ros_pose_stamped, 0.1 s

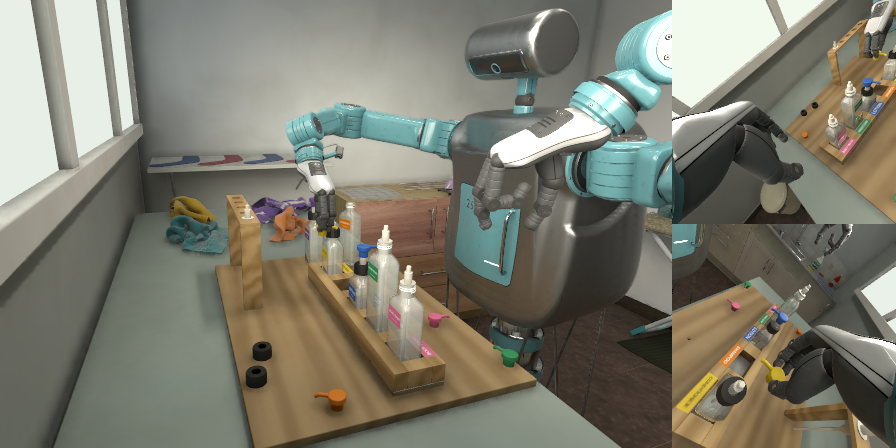R 478 -114 183, 1 0 -100, 4 100 0, 18, tips 15 29 124, 25 62 125, 7 62 125. L 386 347 312, -6 -20 -98, -95 30 0, 25, tips 15 -19 124, 15 -74 125, 7 -44 74. Base. Camera 749 745 447, -32 -90 -28, -94 33 2
right_pose: {position: {x: 0.4777, y: -0.1143, z: 0.1833}, orientation: {x: 0.021, y: 1.000, z: 0.000, w: 0.004}}
right_gripper: {position: 0.0180}
right_thumb: {thumb_x: 0.0152, thumb_y: 0.0290, thumb_z: 0.1237}
right_index: {index_x: 0.0246, index_y: 0.0621, index_z: 0.1250}
right_middle: {middle_x: 0.0066, middle_y: 0.0617, middle_z: 0.1252}
left_pose: {position: {x: 0.3865, y: 0.3471, z: 0.3120}, orientation: {x: 0.587, y: -0.803, z: 0.062, w: 0.083}}
left_gripper: {position: 0.0254}
left_thumb: {thumb_x: 0.0148, thumb_y: -0.0187, thumb_z: 0.1241}
left_index: {index_x: 0.0149, index_y: -0.0745, index_z: 0.1252}
left_middle: {middle_x: 0.0066, middle_y: -0.0437, middle_z: 0.0742}
base: {forward: 0.0000, left: 0.0000, turn_left: 0.000}

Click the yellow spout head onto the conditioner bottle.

right_pose: {position: {x: 0.4555, y: -0.1373, z: 0.2113}, orientation: {x: -0.057, y: 0.998, z: 0.001, w: -0.001}}
right_gripper: {position: 0.0030}
right_thumb: {thumb_x: 0.0169, thumb_y: 0.0458, thumb_z: 0.1185}
right_index: {index_x: 0.0228, index_y: 0.0535, index_z: 0.1223}
right_middle: {middle_x: 0.0061, middle_y: 0.0530, middle_z: 0.1218}
left_pose: {position: {x: 0.3863, y: 0.3469, z: 0.3121}, orientation: {x: 0.587, y: -0.803, z: 0.062, w: 0.083}}
left_gripper: {position: 0.0251}
left_thumb: {thumb_x: 0.0146, thumb_y: -0.0185, thumb_z: 0.1241}
left_index: {index_x: 0.0148, index_y: -0.0743, index_z: 0.1249}
left_middle: {middle_x: 0.0066, middle_y: -0.0439, middle_z: 0.0736}
base: {forward: 0.0000, left: 0.0001, turn_left: 0.000}
